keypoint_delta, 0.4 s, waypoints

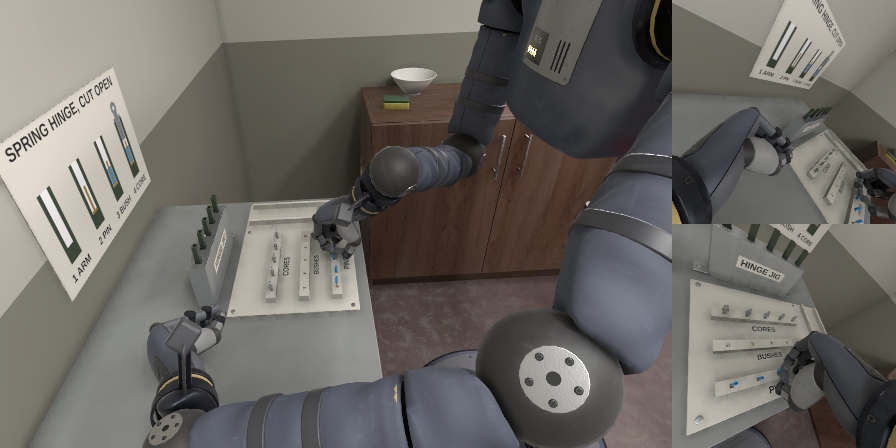R -17 482 580, 0 100 0, -80 0 60, 0, tips 17 40 106, 19 52 108, 7 44 71, -10 41 63, -21 40 57. L -185 431 395, 31 34 89, 94 0 -33, 0, tips 14 -39 123, 22 -48 125, 4 -49 125, -12 -51 122, -28 -53 110. Base. Camera 499, -2 58 81, 100 3 0

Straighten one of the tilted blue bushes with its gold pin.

R500496500t500502499i501496498m500500498r500501498l500501499 L500500500t501497500i500498500m500500499r500500500l500500500 B500500500
